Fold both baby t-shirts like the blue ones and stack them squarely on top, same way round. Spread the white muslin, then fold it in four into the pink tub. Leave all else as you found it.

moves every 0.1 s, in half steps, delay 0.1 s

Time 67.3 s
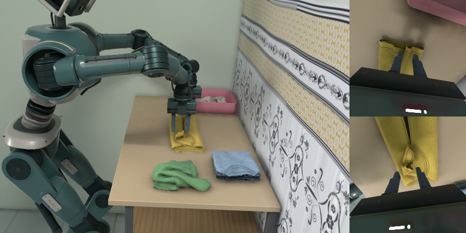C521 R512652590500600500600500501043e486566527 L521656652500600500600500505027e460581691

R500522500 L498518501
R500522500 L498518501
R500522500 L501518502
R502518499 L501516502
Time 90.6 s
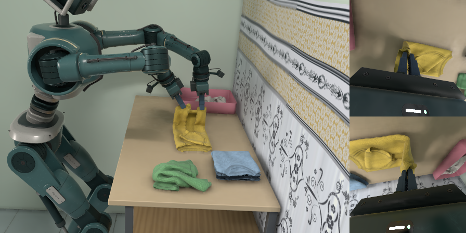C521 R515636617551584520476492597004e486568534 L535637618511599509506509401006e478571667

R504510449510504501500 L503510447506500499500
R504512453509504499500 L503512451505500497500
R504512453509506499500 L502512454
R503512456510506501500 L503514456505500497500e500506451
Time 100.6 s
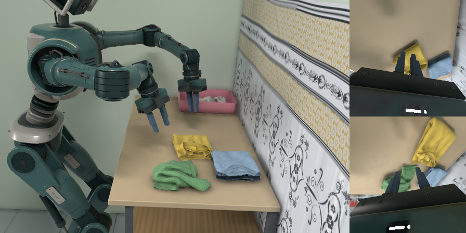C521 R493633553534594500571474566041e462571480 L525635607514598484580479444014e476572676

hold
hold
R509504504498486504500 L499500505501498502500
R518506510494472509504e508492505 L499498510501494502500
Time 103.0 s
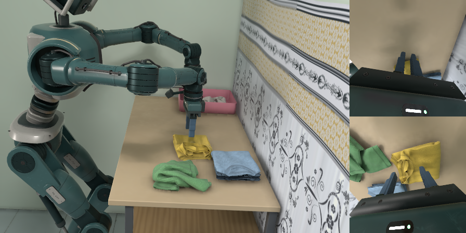C521 R519641566500600501488499599061e479574504 L525633623509599491594489467014e472571685

hold
R502506499
R504514500499500498497
R505522501
R505524501e504506507
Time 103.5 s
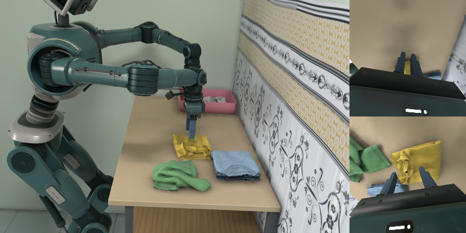C521 R520644566500600500488500599058e480575504 L525633623509599491594489467014e472571685

R505526501e504506510
R508528502500498500500 Le501496497
R508528502
R508526502500500500497
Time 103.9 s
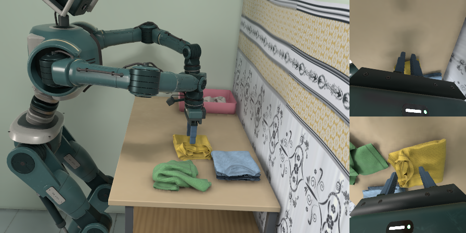C521 R521649566500600500487500599058e480576506 L525633623509599491594489467014e472571685

R505532501
R507528500500500500496
R507526500500498500500
R505524501
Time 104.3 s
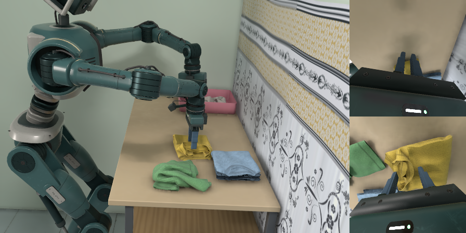C521 R523655566500600500487500599054e481579508 L525633623509599491594489467014e472570685

R505522501
R505518501
R503510501
hold
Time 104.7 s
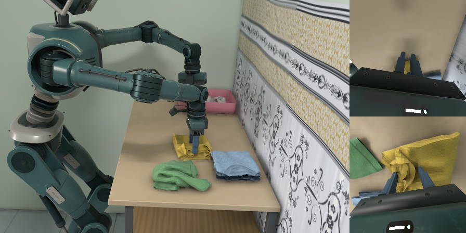C521 R524659566500600500487500599054e482581509 L525633623509599491594489467014e472570685

R500500500500500500497
R500500500500500500496
hold
R500500500
hold
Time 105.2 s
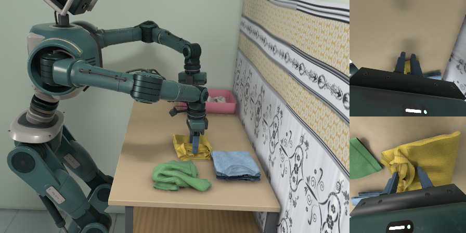C521 R524659566500600500487500599050e482581509 L525633623509599491594489467014e472570685

hold
R501500497500500500495
R501500497500500500490
R501500497
R500500496500500500490
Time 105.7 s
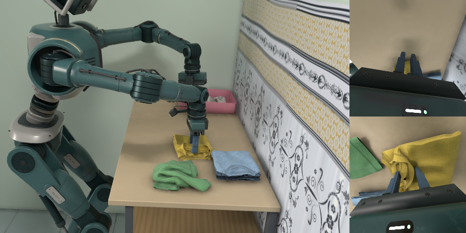C521 R524659566500600500487500599040e482581509 L525633623509599491594489467014e472570685

R501500495500500500490
R501500495500500500494
hold
R500500496500500500490
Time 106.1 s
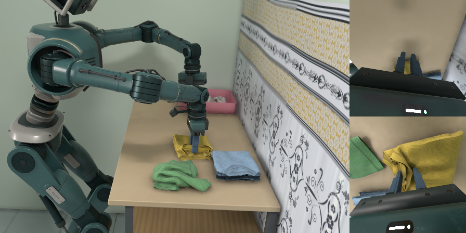C521 R524659565500600500487500599025e481581508 L525633623509599491594489467014e472570685

R500500496
R501500495500500500492
hold
R500500496500500500497
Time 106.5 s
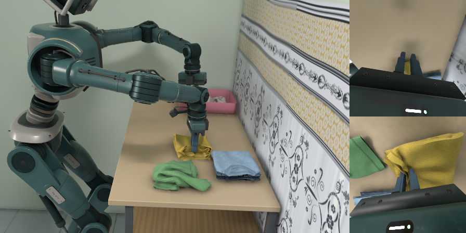C521 R524659564500600500487500599011e481581508 L525633623509599491594489467014e472570685

R500500496
R501500495500500500495
hold
R501500497
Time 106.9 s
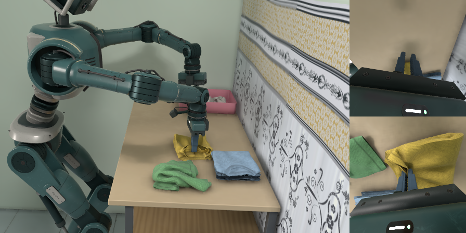C521 R524659563500600500487500599004e481581507 L525633623509599491594489467014e472570685

R501500497
hold
hold
hold
R499484505 L500498507502498499500
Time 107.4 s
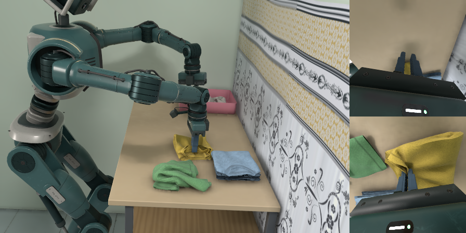C521 R524659563500600500487500599004e481581507 L525633623509599491594489467014e472570685

R499468510 L499498514503496501500
R498460515 L501496521503496501500
R496462516 L499496522501494502500
R498462520 L500496523502494499500
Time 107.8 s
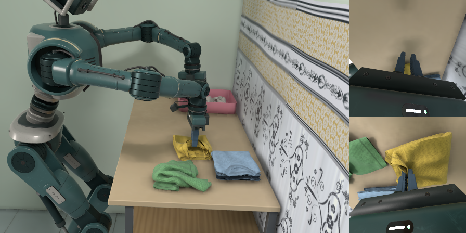C521 R524652566500600500487500599004e481578507 L525632627509599493595490470014e471569686

R498464520 L501494528502496499500
R497468523 L500494531503496501500
R497468523 L500494531501494502500
R498468527 L500494531503494501500
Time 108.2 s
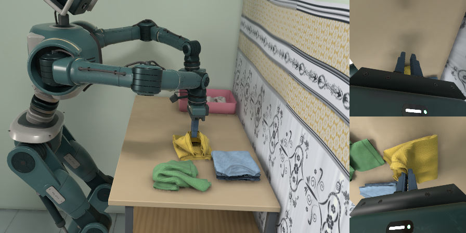C521 R524645569500600500487500599004e482576509 L525631632509599495596490473014e470569689

R498470527 L500494531502496499500
R497470530 L499496533502496499500
R497470533 L499496533503494501500
R495472538500502500500 L499494533
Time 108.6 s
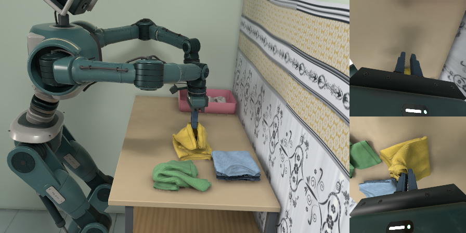C521 R523639576500600500487500599004e483573513 L525630639509599496597490476014e467569693

R496474540 L500494531503496501500
R496474543 L499494529503496501500e488492515
R494474544 L501494528503494501500e490490511
R495476545 L501494525500494500500e492492510
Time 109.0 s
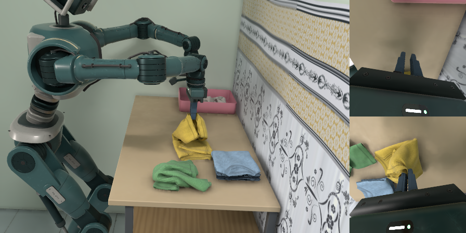C521 R522633584500600500488500599004e484570519 L525629645509600499597491479014e465568696

R495476550 L500496523500494500500
R495478553500502500500 L499498522503496501500
R495480550 L499498517503496501500
R497488530 L501498509
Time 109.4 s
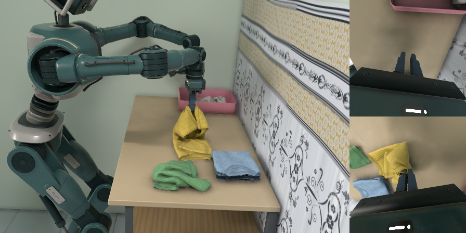C521 R521629594500600500488500599004e485568528 L525628650509600500598491483014e463567698

L500498504
hold
R500500500
hold
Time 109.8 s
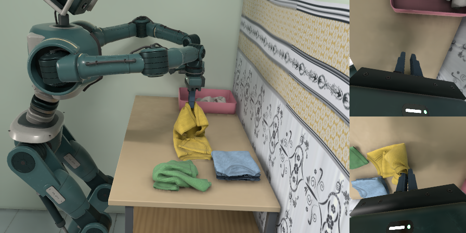C521 R521628597500600500488500599004e486568531 L525628651509600500598491483014e463567699

hold
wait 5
R496504521 L504498510
R493510542 L507494519
R490514553 L509490530
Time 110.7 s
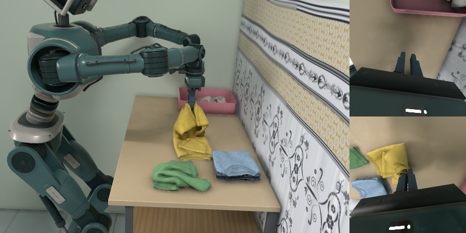C521 R521628598500600500488500599004e486568533 L525627651509600500598492483014e463567699

R491516550 L511488533
R492516545 L513486537
R492518545 L514486538
R492518545502500499500 L514486543
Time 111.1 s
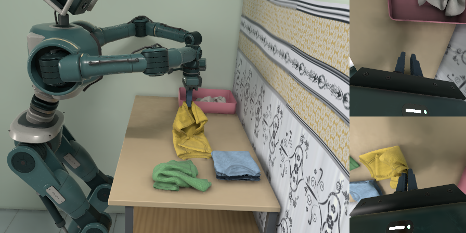C521 R519631610500600500488500599004e486571544 L528625659509600500598492483014e461567701

R490520546 L513486544
R490520541 L513486544
R491522538 L514486543
R492524537501500497500 L514486543
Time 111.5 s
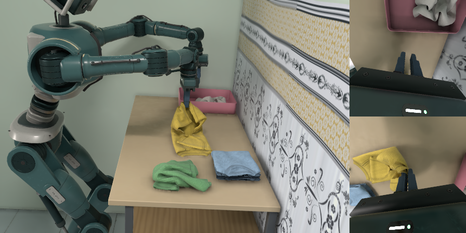C521 R517636619500600500488500599004e485573552 L530622668509600500598492483014e459567703

R492524537502500496500 L513486541e495490503
R491526536504500495500 L514486538
R491528536504498495500 L512488535
R491530536504498495500 L511490529
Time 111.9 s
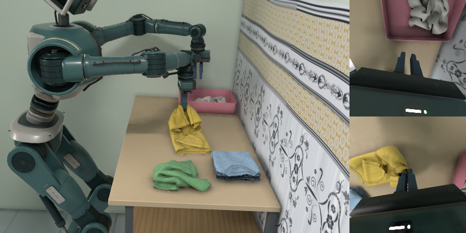C521 R515641626503600502488498599004e483577558 L533619676509600500598492483014e458565703

R491530536504498495500 L508492525
R491532531503500493500 L504494514
R493534530503500493500
R493536530504500495500 L500500500
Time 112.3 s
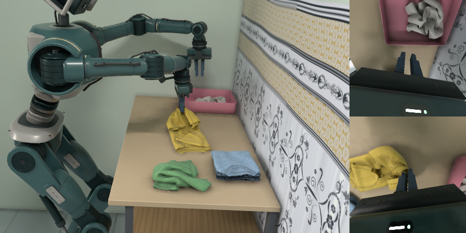C521 R514647632506600504487497599004e482579562 L534618681509600500598491483014e458565703

R492536529504500495500
R491538527504498495500
R492536526504498495500
R496524516
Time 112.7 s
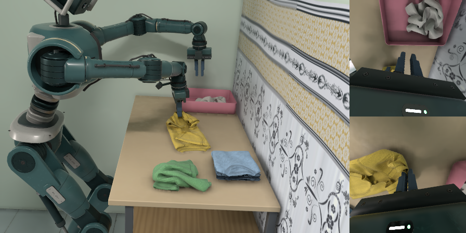C521 R512655638509599506487495599004e480584567 L534618681509600500598491483014e458565703

hold
hold
hold
hold
R501500502500500500510
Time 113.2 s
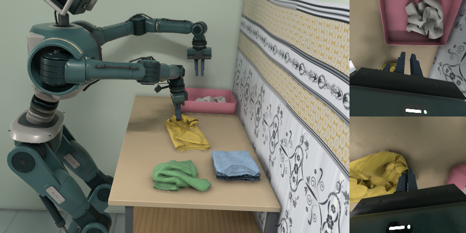C521 R511658640511599507486494599004e479586569 L534618681509600500598491483014e458565703

R499500503500500500516
R499498503
hold
hold
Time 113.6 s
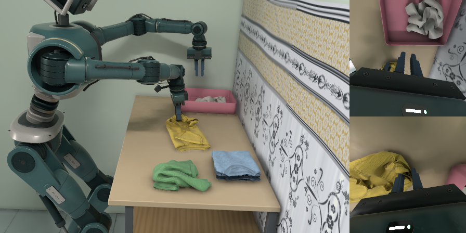C521 R511657641510599507486494599020e479586569 L534618681509600500598491483014e458565703

hold
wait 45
R500500500500500500510
hold
R498496501
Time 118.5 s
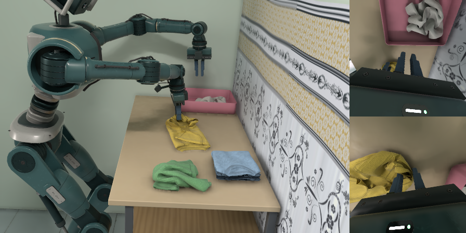C521 R512657641510599507486494599030e479586569 L534618681509600500598491483014e458565703

R498482501
R499466498
R500450496
R496438493
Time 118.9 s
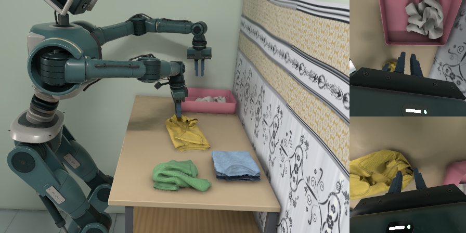C521 R511653641511599507486494599030e480584568 L534618681509600500598491483014e458565703

R496436493
R495444491498502501500
R494460487498508501500
R493470481499514503500
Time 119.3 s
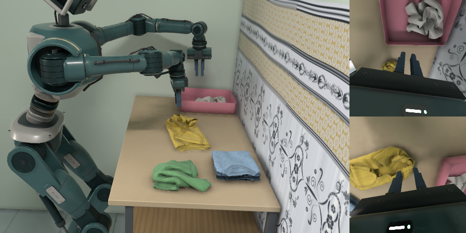C521 R510639639511599507488495599030e481575565 L534618681509600500598491483014e458565703

R491476473499518503500
R487478468498520501500e507470465
R485480460500520500500
R484480451501520502500
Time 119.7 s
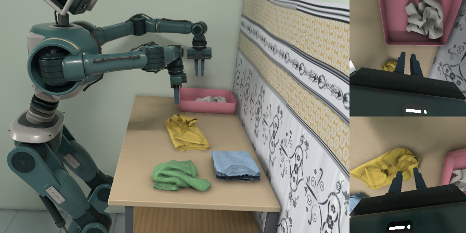C521 R508635633511599505500495600030e483571560 L534618681509600500598491483014e458565703

R481480442499520503500
R479482435499518503500
R477484427498518501500
R475486421498518501500
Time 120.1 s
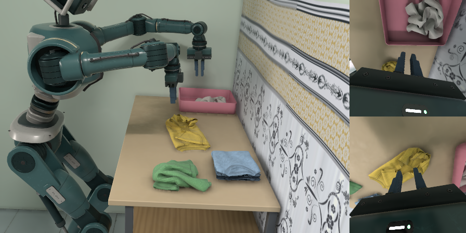C521 R503631619511599504516495599030e485565544 L534618681509600500598491483014e458565703

R472488412499520503500
R470490408499520503500
R468492402498520504500
R468494398498518504500
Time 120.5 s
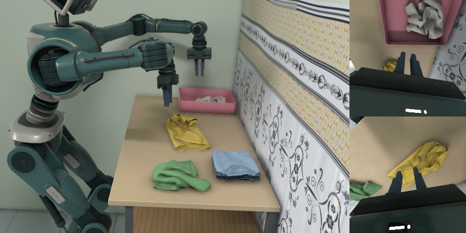C521 R497628600510599502530495595030e484562526 L534618680509600500598491483014e458565703

R465496390498520501500
R466498394498518501500
R477500432
R493500474499504503500
